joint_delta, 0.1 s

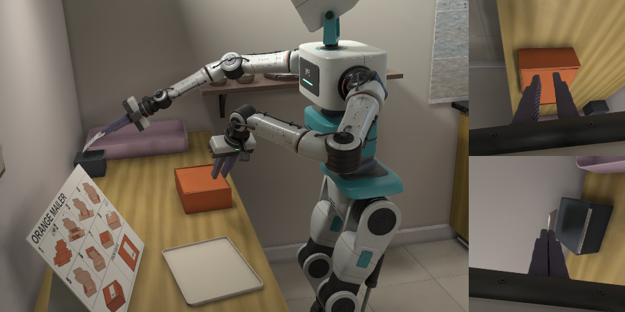R joints 90 28 -136 35 6 1 34, 843 -401 966, 91 -1 -42, -42 1 -91, 0. L joints 60 57 -61 114 86 -64 -23, 471 127 951, 23 -54 -81, 95 29 8, 22. Torso joints 375. Base. Camera 657 1623 1554, -15 -93 -34, -98 17 -5

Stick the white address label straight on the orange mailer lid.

R594524419660525432523500
